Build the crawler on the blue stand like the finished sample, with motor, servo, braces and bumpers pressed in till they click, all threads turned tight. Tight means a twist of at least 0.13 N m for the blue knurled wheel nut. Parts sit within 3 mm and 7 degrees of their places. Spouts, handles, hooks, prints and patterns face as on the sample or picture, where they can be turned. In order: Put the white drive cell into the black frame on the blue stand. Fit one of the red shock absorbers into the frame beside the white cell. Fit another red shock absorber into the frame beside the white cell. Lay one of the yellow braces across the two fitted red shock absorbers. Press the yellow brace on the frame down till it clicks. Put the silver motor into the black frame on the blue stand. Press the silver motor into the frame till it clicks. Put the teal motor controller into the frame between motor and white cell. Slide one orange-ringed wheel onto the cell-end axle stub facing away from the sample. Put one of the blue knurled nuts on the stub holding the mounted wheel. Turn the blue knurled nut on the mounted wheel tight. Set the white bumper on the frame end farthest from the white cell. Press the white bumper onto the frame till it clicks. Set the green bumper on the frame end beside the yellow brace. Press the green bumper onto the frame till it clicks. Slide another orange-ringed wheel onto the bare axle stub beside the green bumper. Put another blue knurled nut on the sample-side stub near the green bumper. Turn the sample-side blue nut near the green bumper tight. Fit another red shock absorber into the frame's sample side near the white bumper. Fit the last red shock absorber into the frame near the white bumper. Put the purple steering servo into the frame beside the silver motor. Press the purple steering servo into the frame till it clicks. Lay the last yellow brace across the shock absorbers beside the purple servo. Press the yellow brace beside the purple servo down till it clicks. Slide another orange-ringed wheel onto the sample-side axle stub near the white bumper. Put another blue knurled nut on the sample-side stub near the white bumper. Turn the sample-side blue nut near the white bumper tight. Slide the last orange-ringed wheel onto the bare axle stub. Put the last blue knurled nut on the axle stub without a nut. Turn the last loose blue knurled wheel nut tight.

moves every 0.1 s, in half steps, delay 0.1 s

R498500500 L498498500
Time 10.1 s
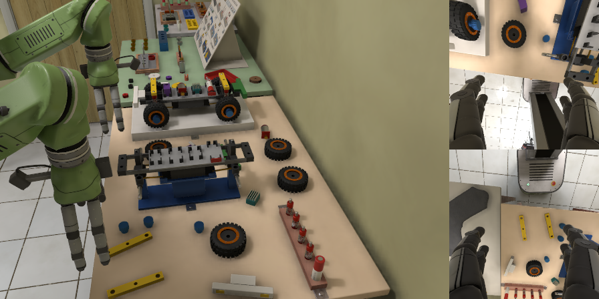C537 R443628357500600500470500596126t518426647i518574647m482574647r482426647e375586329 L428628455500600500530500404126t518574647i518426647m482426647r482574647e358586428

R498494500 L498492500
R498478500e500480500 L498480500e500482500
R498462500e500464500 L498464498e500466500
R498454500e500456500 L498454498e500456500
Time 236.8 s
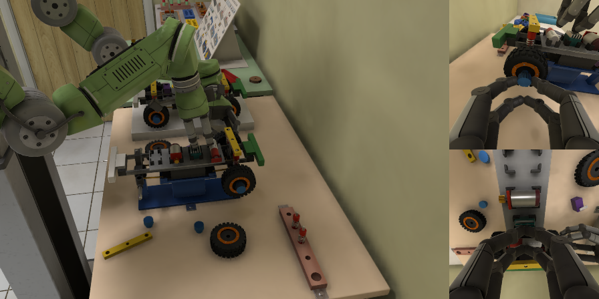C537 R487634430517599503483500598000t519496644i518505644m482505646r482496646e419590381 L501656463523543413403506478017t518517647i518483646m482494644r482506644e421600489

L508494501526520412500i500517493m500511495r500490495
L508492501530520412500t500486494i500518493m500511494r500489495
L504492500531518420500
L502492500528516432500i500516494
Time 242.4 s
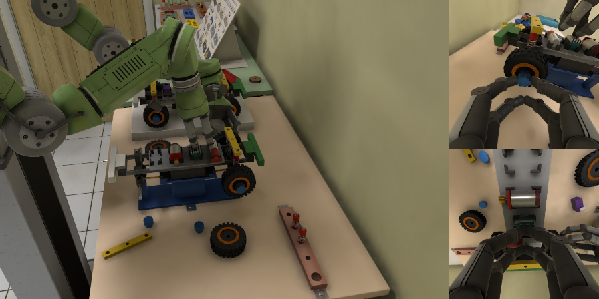C537 R487634430517599503483500599000t519496644i518505644m482505646r482496646e419590381 L500656463521543412403498476016t519516647i518483646m482495644r482506644e422599490

L512498501522520410500t500487495i500517494m500510495r500490495
L510494501526522412500t500488495i500514495m500508496r500492496
L508492501530520414500t500490496i500511497m500505498r500494498
L506492501531518420500t500491497i500508498m500503499r500497499
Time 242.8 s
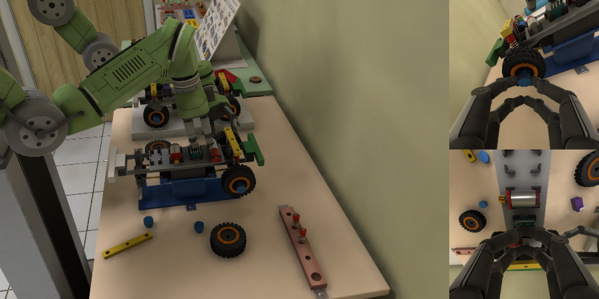C537 R487634430517599503483500598000t519496644i518505644m482505646r482496646e419590381 L503655464536541416420560496016t519517647i518484645m482494644r482506644e415602487

L504492500528516432500t500493498i500506499m500503499
Lt500498499i500502499m500501499r500499499
L498502500500502498500t500500499i500500499m500500499r500500499
L496506500487494531500t500501500i500499500m500499500r500501500
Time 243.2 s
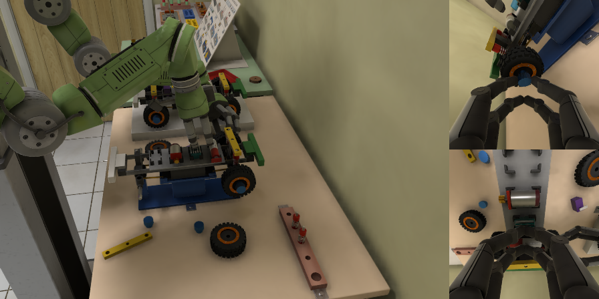C537 R487634430517599503483500599000t519496644i518505644m482505646r482496646e419590381 L503654464542539418441580508019t519517647i518482646m482493644r482507644e412603485

L496508498479488554500t500502500i500499500m500498500r500502500
L494508495474484572500t500503500i500499500m500498500r500502500
L492506497471482584500t500504500i500496500m500493501r500507501
L490506497472480590500t499502499i500495500m500490501r500510501
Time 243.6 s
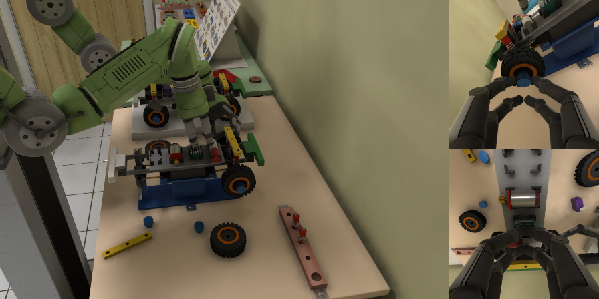C537 R487634430517599503483500599000t519496644i518505644m482505646r482496646e419590381 L502655463531541414410542488024t519520647i518480646m482491644r482510644e417601488

L492504497476478590500m500490502r500510502
L490500497480478591500i500499501m500493502
L490496499482478591500t500497500i500502500m500501501r500500501
L492494499487480581500t500496501i500508501r500497501
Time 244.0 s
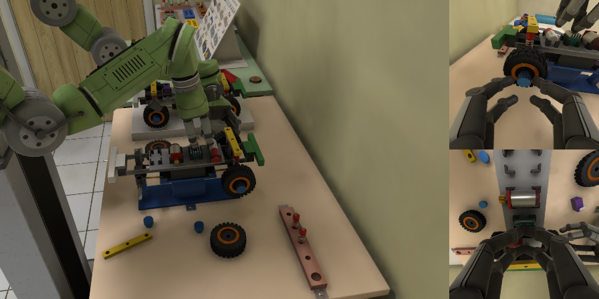C537 R487634430517599503483500599000t519496644i518505644m482505646r482496646e419590381 L499655463516543411407476471028t518521646i518477646m482481646r482519646e424597491

L494496499492484568500t500496500i500505500m500504500
L496498498496488548500t500495500i500505500r500497500
L498496498498492528500t500498499i500501499r500499499
L500498500499496512500t500493497i500508497m500507497r500492497
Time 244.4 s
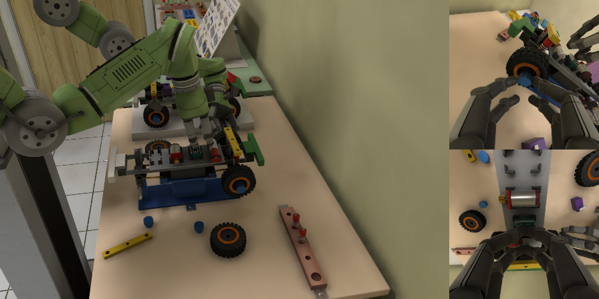C537 R487634430517599503483500599000t519496644i518505644m482505646r482496646e419590381 L498655463508544411426443465020t518518647i518482647m482485646r482515646e428595492

L502500500500500504500t500488495i500516494m500514494r500486494
Lt500485494i500520492m500518492r500482492
Lm500513494r500487494
L500500500500500498500
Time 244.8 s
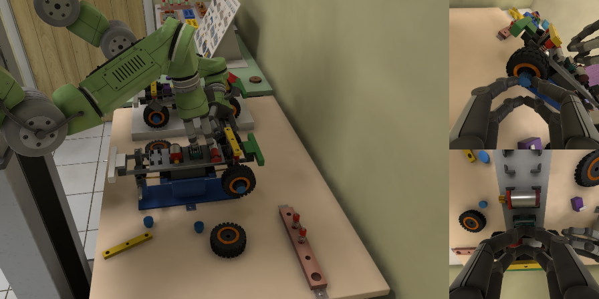C537 R487634430517599503483500599000t519496644i518505644m482505646r482496646e419590381 L498655463507544410427441465017t518517646i518484646m482494643r482506643e429594492

L502500500501502492500
L502502502502504480500
L506504503506510456500
L508504501508516434500
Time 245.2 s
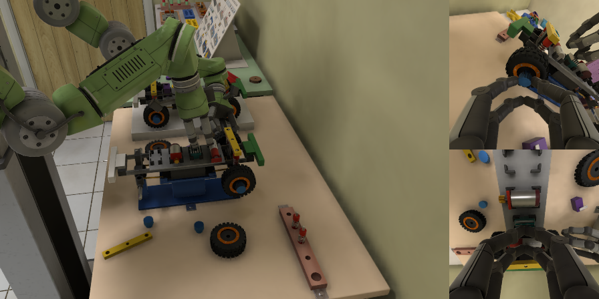C537 R487634430517599503483500599000t519496644i518505644m482505646r482496646e419590381 L498655463511544411417455468017t518517646i518484646m482494643r482506643e427596491

L510504501513520421500
L510502501516520415500
L510500501520520411500
L510496501522522412500
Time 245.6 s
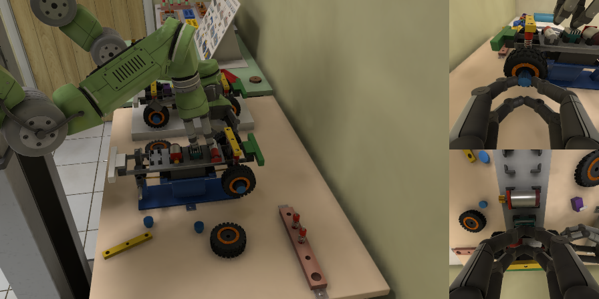C537 R487634430517599503483500598000t519496644i518505644m482505646r482496646e419590381 L501656463525543413403515480016t518517647i518484645m482494643r482506643e420600489

L508494501526522412500
L508492501530520414500
L506492501531518420500
L502492500528516434500t500488495i500512496m500507497r500493497
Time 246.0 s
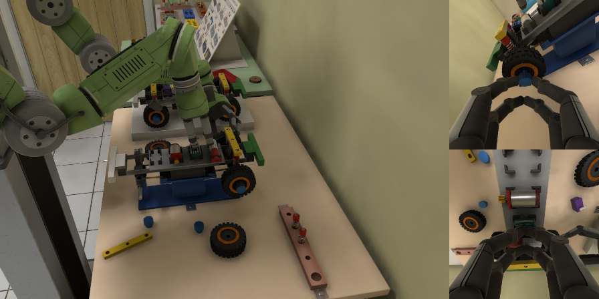C537 R487634430517599503483500598000t519496644i518505644m482505646r482496646e419590381 L503654464539541417429571501016t519517647i518485645m482494643r482506643e413602486

L500496500515510465500t500496498i500504499m500502499r500498499
L498502500500502498500t500500499i500499501m500499500r500501500
L496506498487494529500t500501500i500498501m500499500r500501500
L494508497479490552500t500501500i500498500m500498500r500502500
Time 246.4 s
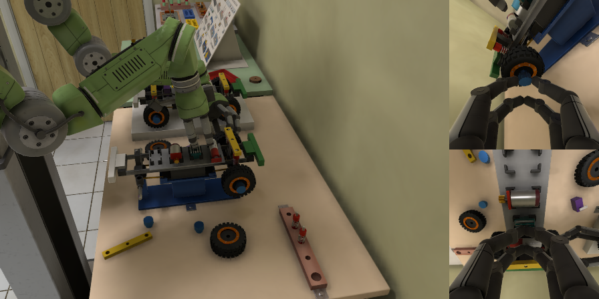C537 R487634430517599503483500598000t519496644i518505644m482505646r482496646e419590381 L503654464540540418434575504020t519519647i518483646m482493643r482507643e413602486

L492508495474486572500t500502500i500498500m500498500r500502500
L492508495470482586500t500503500i500498499m500497500r500503500
L492506497472478590500t500502500
L490504499476478590500
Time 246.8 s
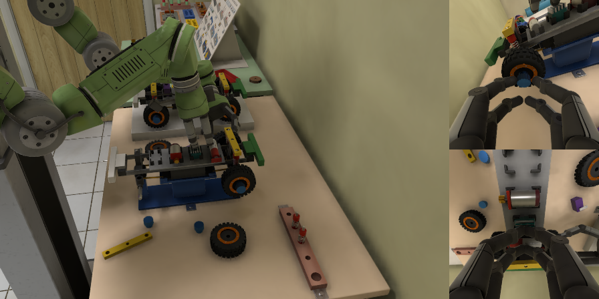C537 R487634430517599503483500599000t519496644i518505644m482505646r482496646e419590381 L501655463527542413405525483025t519521647i518480645m482490643r482510643e419600488

L490500499480478591500m500496501r500504501
L490498497482478591500t500496500i500499502m500496504r500505504
L492496497487480581500t500494500i500501502r500503504
L492496499492484568500t500494500
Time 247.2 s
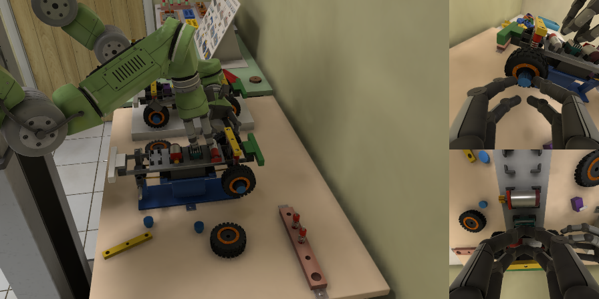C537 R487634430517599503483500599000t519496644i518505644m482505646r482496646e419590381 L499655463513543411413461469023t519519647i518479646m482486646r482515646e426596491

L496496500496488548500t500499499i500504500
L500496500498494526500t500500499i500505500
L502498498500500504500t500495498i500503499m500504498r500496498
L502502498501504484500t500489497i500510496m500512495r500489495
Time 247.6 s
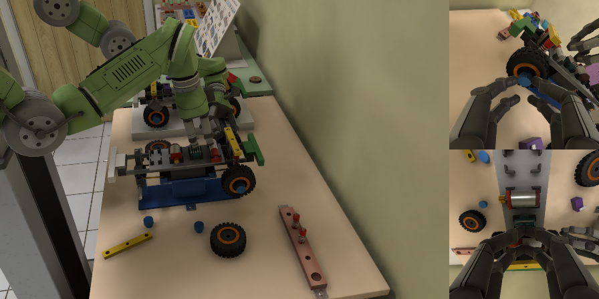C537 R487634430517599503483500599000t519496644i518505644m482505646r482496646e419590381 L498655463508544410424444466019t519518647i518482647m482487646r482513646e429595492

L504504500506510456500t500484495i500517493m500518492r500482492
L508504501508516434500t500484494i500519492m500517492r500483492
L510504501513520421500
L512502501516520413500m500511495r500488495
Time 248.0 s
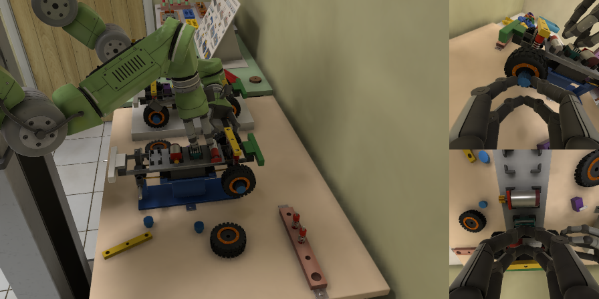C537 R487634430517599503483500599000t519496644i518505644m482505646r482496646e419590381 L500656463519544412404490474016t519516647i518483646m482494643r482506643e424598490

L512500501520522411500t500487494i500517493m500510495r500490495
L512498501522522412500t500487495i500516494m500510496r500490496
L510494501526520412500m500509496r500491496
L508492501530520414500t499486494m500510495r500490495
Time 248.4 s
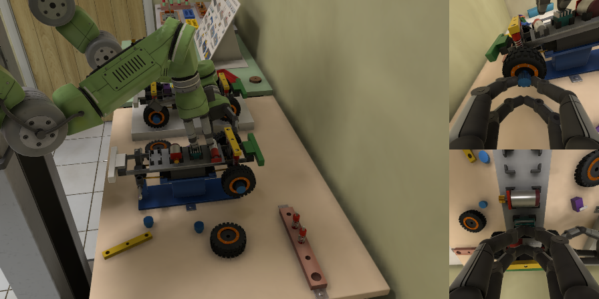C537 R487634430517599503483500598000t519496644i518505644m482505646r482496646e419590381 L502655463532541415412546490016t519517647i518484645m482494644r482506644e417601487

L506492501531518420500t499486494i500514495m500510495
L504492500528516432500t499489496i500510497m500507497r500493497
Lt500496499i500503499m500502499r500498499
L498500500500502498500t500501500i500499500m500499500r500501500
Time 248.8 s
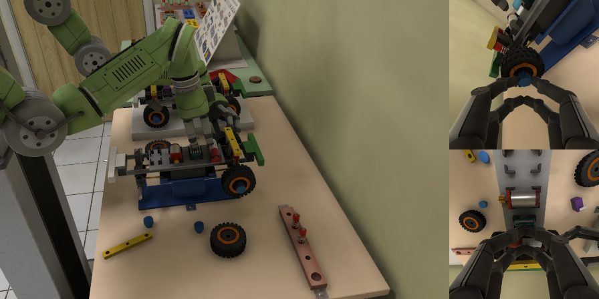C537 R487634430517599503483500599000t519496644i518505644m482505646r482496646e419590381 L504653464542539418441580509018t519518648i518484645m482494644r482506644e411603485

L496506498487494531500i500499500m500499500r500501500
L496508498479490554500t500502499i500498500m500498500r500502500
L494508497474484572500t500502500i500498500m500498500r500502500
L492508497471480584500t500504500i500496501m500493501r500507501
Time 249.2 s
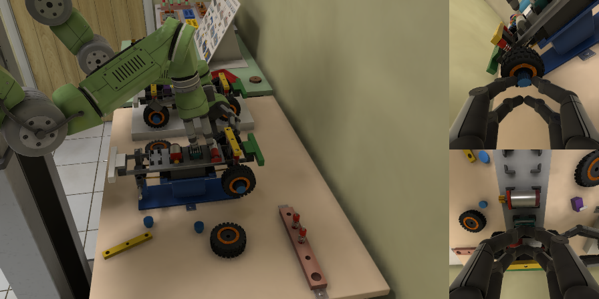C537 R487634430517599503483500599000t519496644i518505644m482505646r482496646e419590381 L502655463534541415417556494022t519519647i518481645m482492644r482508644e416601487

L490506497472480588500t500502500i500494501m500490502r500510502
L490502497476480590500i500496501m500490502r500510502
L492500497480478593500m500493501r500507501
L490498499482478591500t500496499i500502500m500501501r500499501
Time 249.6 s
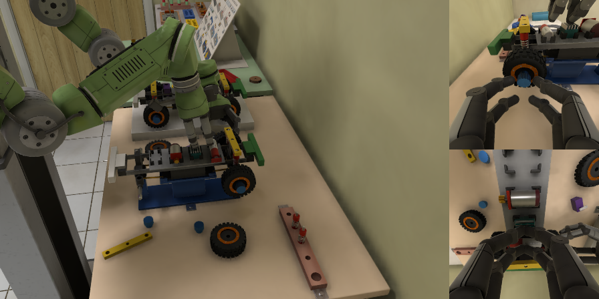C537 R487634430517599503483500599000t519496644i518505644m482505646r482496646e419590381 L500656463519543412404491474029t519521647i518477646m482482646r482518646e423598490

L492496499487480581500t500494500i500508501
L492496497492484568500i500504501
L496496498496488546500t499500500i500505500m500503500r500497500
L500496500498494526500t500498499
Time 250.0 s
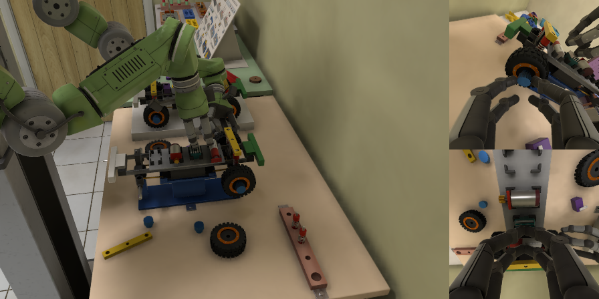C537 R487634430517599503483500599000t519496644i518505644m482505646r482496646e419590381 L498655463509544411423446466021t518518647i518481647m482485647r482515647e428595492

L502500500500500504500t500492497i500510496m500508497r500492497
L502502500501504484500t500486495i500516493m500515493r500485493
L504504500506510456500t500484494i500520492m500518492r500482492
L508504501508516434500m500513494r500487494
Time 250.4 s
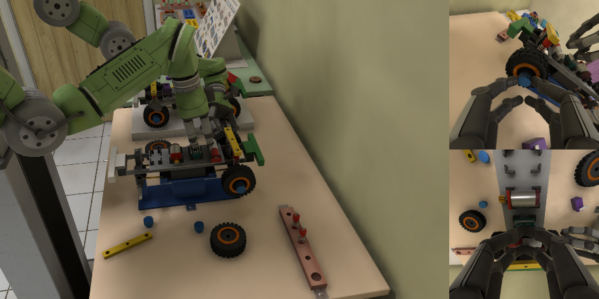C537 R487634430517599503483500599000t519496644i518505644m482505646r482496646e419590381 L498655463511544411417455468017t518516647i518483646m482494643r482506643e427596491

L510504501513520421500t500485494
L512502501516520413500
L510500501520520411500
L510496501522520412500
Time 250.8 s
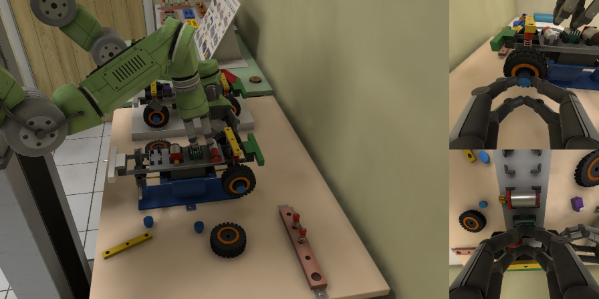C537 R487634430517599503483500598000t519496644i518505644m482505646r482496646e419590381 L501655463527543414404523482016t518516647i518484646m482494643r482506643e420599489

L510494501526522412500
L508492501530522414500
L506492501531518420500
L504492500528516432500
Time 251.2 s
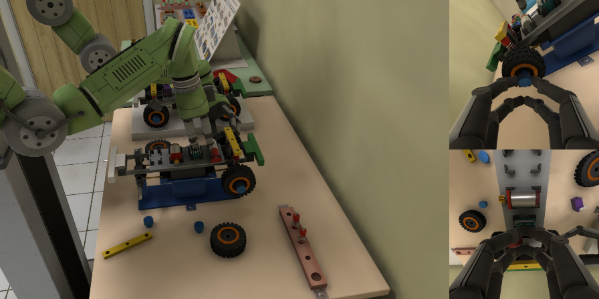C537 R487634430517599503483500598000t519496644i518505644m482505646r482496646e419590381 L503654464539540417429571502016t519517647i518485645m482494643r482506643e413602486

L500496500518510459500i500516494
L498500500507504485500
hold
L498502498i500515495m500509496r500491496
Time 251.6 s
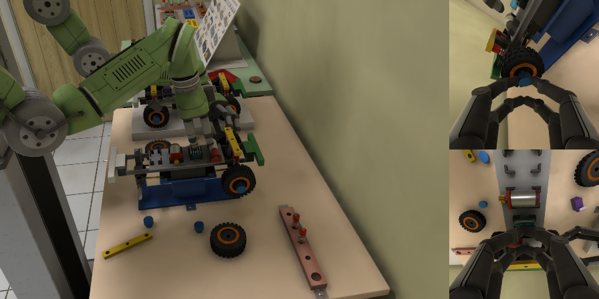C537 R487634430517599503483500599000t519496644i518505644m482505646r482496646e419590381 L504653464543539419444582510016t519517647i518485645m482494643r482506643e411603485

Lt500488495i500511496m500507497r500493497
L498502500497500506500t500496499i500504499m500502499r500498499
L498504500495498514500t500501500i500499500m500499500r500501500
L496506498487494533500t500502500m500499500r500501500
L496508498479490554500t500502500i500499500m500498500r500502500
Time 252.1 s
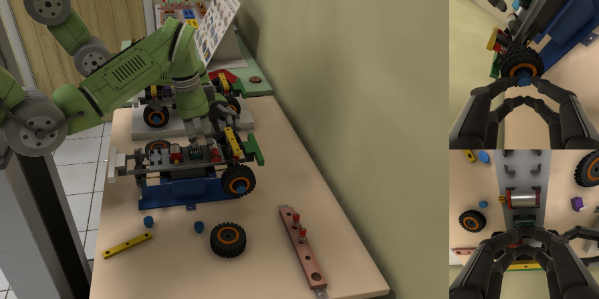C537 R487634430517599503483500598000t519496644i518505644m482505646r482496646e419590381 L503654464540540417435575504020t519518648i518482645m482493643r482507643e412602485

L494508497474486572500t500503500i500499500m500498500r500502500
L492508495471482584500t500504500i500497500m500496500r500504500
L492504495472478590500
L492502497476478590500
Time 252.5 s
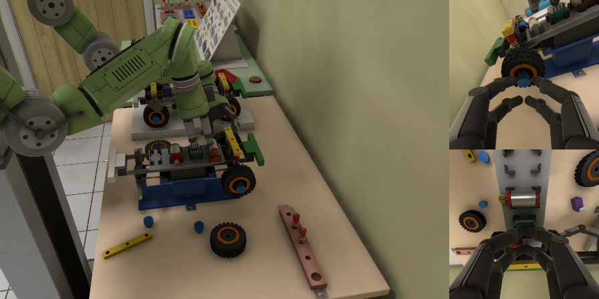C537 R487634430517599503483500599000t519496644i518505644m482505646r482496646e419590381 L501655463527542413405525483027t519522648i518480646m482490643r482510643e419600488

L490500499480478591500m500496501r500504501
L490498499484478589500t500495499i500500501m500496503r500504503
L492496499487480581500t500492499i500503501m500498503r500502503
L494494497490484567500
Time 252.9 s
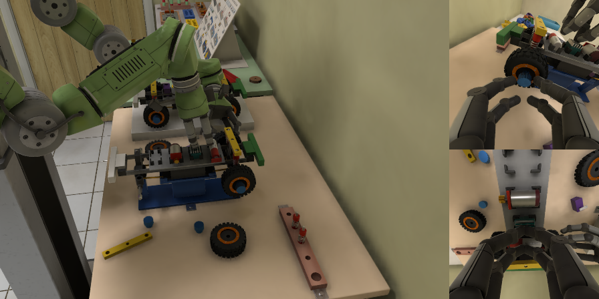C537 R487634430517599503483500599000t519496644i518505644m482505646r482496646e419590381 L499655463513544411413462468024t519519647i518479646m482485646r482515646e426596491

L494496497496490548500t500499500i500504501
L498498500498494526500i500505500
L502500500500498504500t500496499i500504499m500503499r500497499
L502502500502504482500t500489496i500511495m500511496r500489496
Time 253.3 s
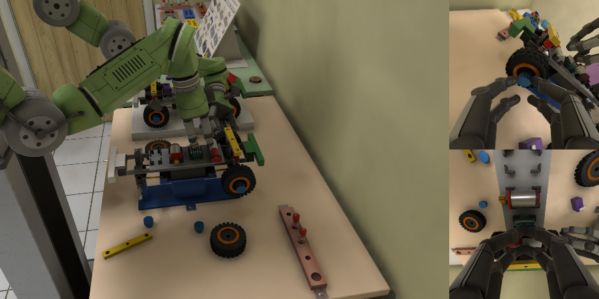C537 R487634430517599503483500598000t519496644i518505644m482505646r482496646e419590381 L498655463508544410425443465020t519518647i518482647m482486646r482513646e428594492

L504504500506512456500t500484493i500517492m500517492r500483492
L508504501508516434500t500484493i500519491m500517492r500483492
L510504501513518421500i500519492
L512502501516520415500m500511495
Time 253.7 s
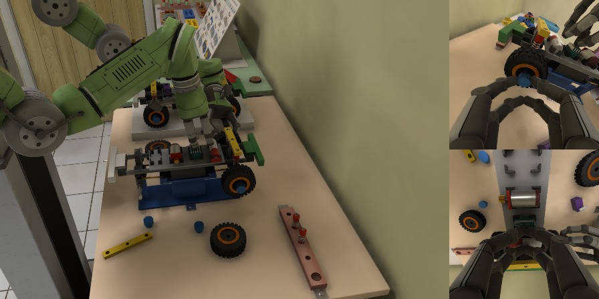C537 R487634430517599503483500599000t519496644i518505644m482505646r482496646e419590381 L500656463519544412404490474016t519516646i518483646m482494643r482506643e424598490

L512498501520522411500r500489495
L512496501522522412500
L510494501526520412500
L508492501530520414500
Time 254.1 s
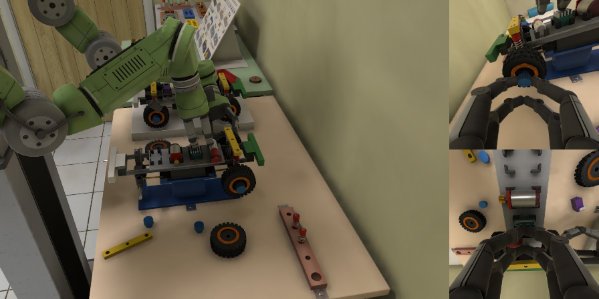C537 R487634430517599503483500598000t519496644i518505644m482505646r482496646e419590381 L502655463532541415412547490016t519517647i518485645m482494643r482506643e417601487

L506490501531518420500t499484494i500516494
L502492500528516432500t499488495i500512496m500509496r500491496
L500496500515510463500t500495498i500504499m500503499r500497499
L498500500500502498500t500500499i500499500m500499500r500501500
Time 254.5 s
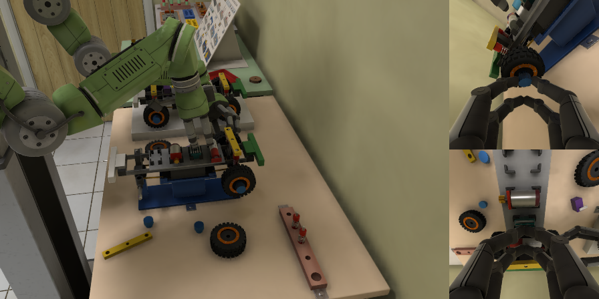C537 R487634430517599503483500599000t519496644i518505644m482505646r482496646e419590381 L504653464542539418442581509017t519518647i518485645m482494643r482506643e411603485

L496506500487494531500t500501500i500498501m500499500r500501500
L496508500479488554500t500501500m500498500r500502500
L494508497474484572500t500502500i500498500m500498500r500502500
L492508495471482584500t500504500i500497500m500497500r500503500
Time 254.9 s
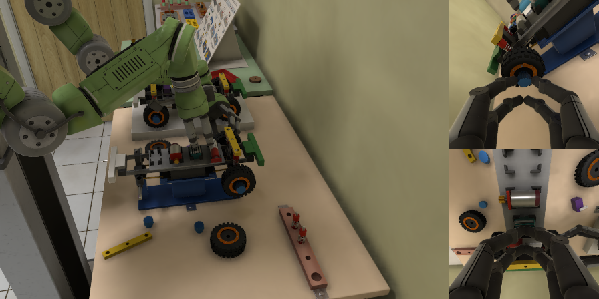C537 R487634430517599503483500599000t519496644i518505644m482505646r482496646e419590381 L502655463535541416418556494022t519519647i518482646m482492644r482508644e415601487

L490506497472480590500t500502500
L490502497476480590500m500498500r500502500
L490500497480478591500t500499499m500493501r500507501
L490498497482478591500t500495499i500501501m500496503r500504503
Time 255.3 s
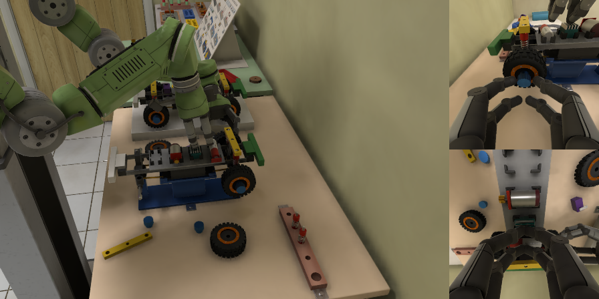C537 R487634430517599503483500599000t519496644i518505644m482505646r482496646e419590381 L500655463520543412404492474026t519521647i518479646m482489644r482511644e422598490

L492496499487480581500t500494500i500503501
L494496499492484568500
L494498497496488548500t499500500i500504500
L498498498498494526500i500505500
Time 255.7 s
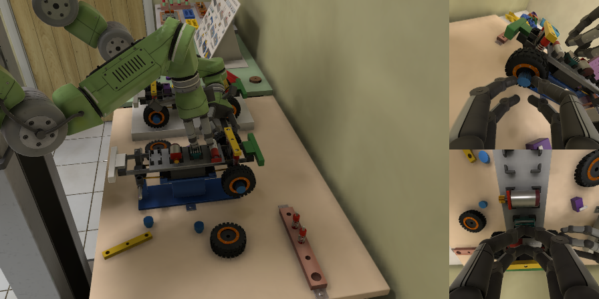C537 R487634430517599503483500599000t519496644i518505644m482505646r482496646e419590381 L498655462509544411423446466020t519518647i518481647m482486647r482514647e428595492

L502498500500500504500t500493497i500507497m500507497r500493497
L502500500501504484500t500487496i500514495m500515494r500485494
L504504500506510456500t500483493i500519491m500519491r500480491
L508504501508516434500t500485494r500486493
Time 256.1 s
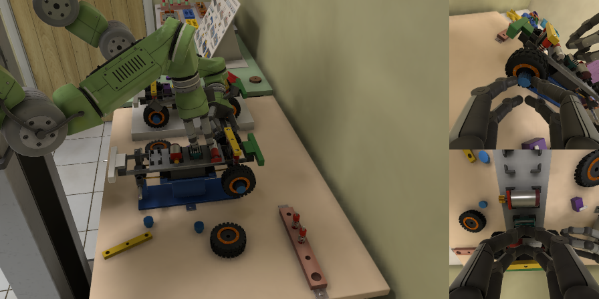C537 R487634430517599503483500598000t519496644i518505644m482505646r482496646e419590381 L498655462511544411417455467017t518516647i518483646m482494643r482506643e427595491

L510504501511520421500t500485494i500519492
L512502501516520413500m500511495r500489495
L512500501520520411500
L510496501524520412500
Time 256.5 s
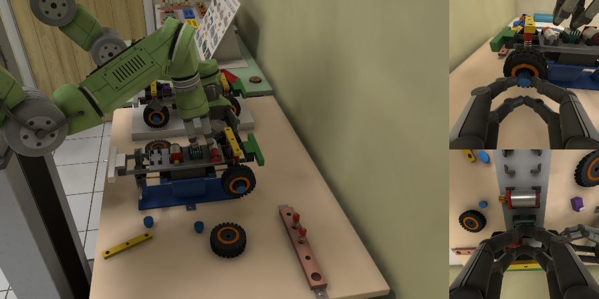C537 R487634430517599503483500598000t519496644i518505644m482505646r482496646e419590381 L501655463525543413403515480016t518516647i518484645m482494643r482505643e420599489

L510494501526522412500
L508492501530522412500
L506492501531518420500i499516494r500490495
L504492500528516434500t500488496i499511497m500508497r500492497
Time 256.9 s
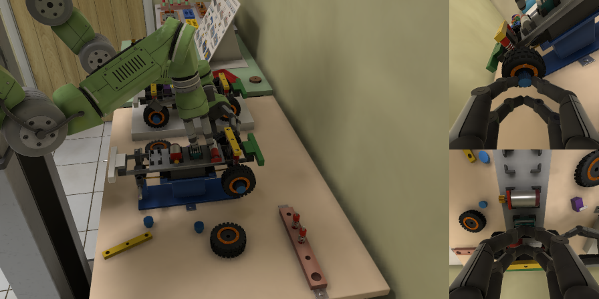C537 R487634430517599503483500598000t519496644i518505644m482505646r482496646e419590381 L503654463539540417430571502016t519517647i518485645m482494643r482505643e413602486

L500496500515510463500t500496499i500504499m500503499r500497499
L498500500500502498500t500500499i500499501m500499500r500501500
L496506498487494531500t500501499i500499500
L496508498479488554500t500502499i500498500m500498499r500502499
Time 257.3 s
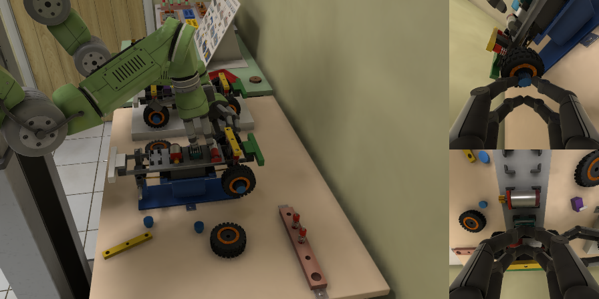C537 R487634430517599503483500599000t519496644i518505644m482505646r482496646e419590381 L503654463540540417435576505019t519518647i518483645m482493644r482507644e413602486

L494508497474484572500t500502500i500498500m500498500r500502500
L492508497471482584500t500504500i500497500m500496500r500504500
L492506497472480590500t500503500i500497499
L490502497476478590500t500502500i500498500
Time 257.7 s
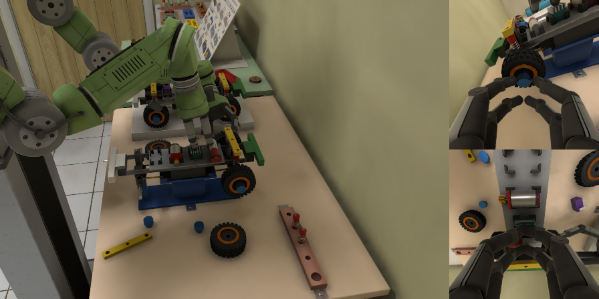C537 R487634430517599503483500599000t519496644i518505644m482505646r482496646e419590381 L501655463527542413405526483026t519522647i518480645m482490644r482510644e419600488

L490498497480478591500m500494501r500506501
L490498497482478591500t500496500i500500502m500497503r500503503
L492496499487480581500t500494500i500506502
L494496499492484568500i500503501
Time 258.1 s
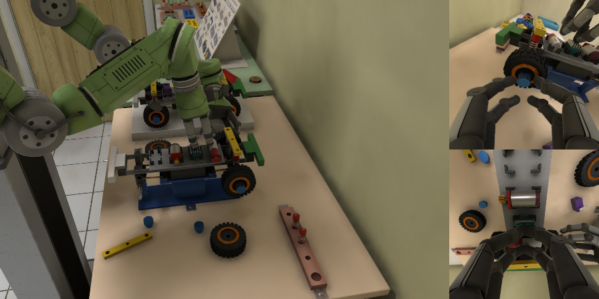C537 R487634430517599503483500598000t519496644i518505644m482505646r482496646e419590381 L499655463513543411413462469025t519520647i518479647m482485646r482514646e426596491

L496498498496488548500t500494499i500505500
L498498498498492528500i500504499m500503499r500497499
L500498498499496512500t500491497i500512496m500511496r500489496
L500498498500500504500t500487494i500518492m500517492r500483492
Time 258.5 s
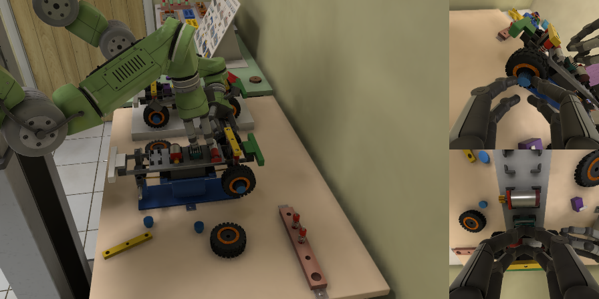C537 R487634430517599503483500599000t519496644i518505644m482505646r482496646e419590381 L498654462508544410427442465019t518517647i518482647m482488646r482511646e428594492

L502500500t500486494i500520491m500517492r500483492
L502500500t500486494i500521491
L502500500500500498500m500512495r500488495
L502500500501502492500t500485494
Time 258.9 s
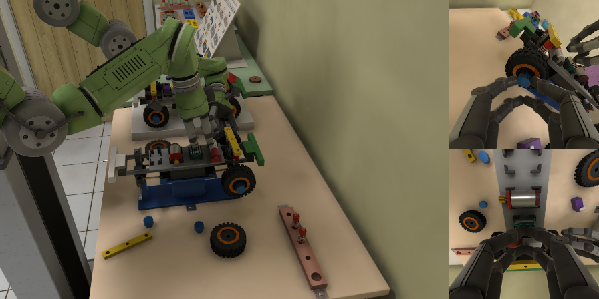C537 R487634430517599503483500599000t519496644i518505644m482505646r482496646e419590381 L498654462507544410426442466017t518516646i518483646m482494643r482505643e429594492

L502502500502504480500
L504504500506510458500
L508504501508516434500
L510502499513520421500t500487495i500519493m500511495r500489495
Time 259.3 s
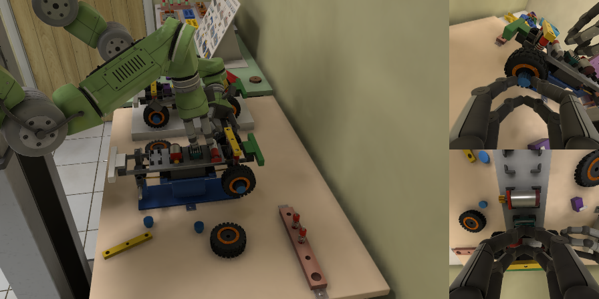C537 R487634430517599503483500599000t519496644i518505644m482505646r482496646e419590381 L499655462514544411410467470016t518516646i518483646m482494644r482505644e426596491

L510502499516520415500i500518493m500510495r500490495
L510498499520520411500m500509496r500491496
L510496499522522412500t500488495i500516494m500508496r500492496
L510494501526522412500t500489496i500515495m500507497r500493497
